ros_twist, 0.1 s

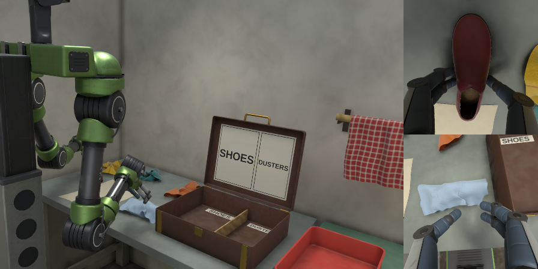R 414 -68 906, 55 -1 -83, 0 -100 1, 34, tips 0 -26 145, 12 25 146, -12 25 146. L 610 521 805, 0 0 -100, 100 -2 0, 50, tips 0 34 145, 12 -34 146, -12 -32 146. Base. Camera -603 -1075 1532, 80 56 -23, 58 -81 5

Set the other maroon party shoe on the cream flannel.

right_twist: {linear: {x: 0.000, y: 0.000, z: 0.000}, angular: {x: 0.00, y: 0.00, z: 0.00}}
right_gripper: {position: 0.034}
right_thumb: {thumb_x: 0.000, thumb_y: 0.000, thumb_z: 0.000}
right_index: {index_x: 0.000, index_y: 0.000, index_z: 0.000}
right_middle: {middle_x: 0.000, middle_y: 0.000, middle_z: 0.000}
left_twist: {linear: {x: -0.004, y: 0.001, z: 0.072}, angular: {x: 0.00, y: 0.00, z: 0.00}}
left_gripper: {position: 0.035}
left_thumb: {thumb_x: 0.000, thumb_y: 0.000, thumb_z: 0.000}
left_index: {index_x: 0.000, index_y: 0.000, index_z: 0.000}
left_middle: {middle_x: 0.000, middle_y: 0.000, middle_z: 0.000}
cmd_vel: {linear: {x: 0.000, y: 0.000}, angular: {z: 0.00}}
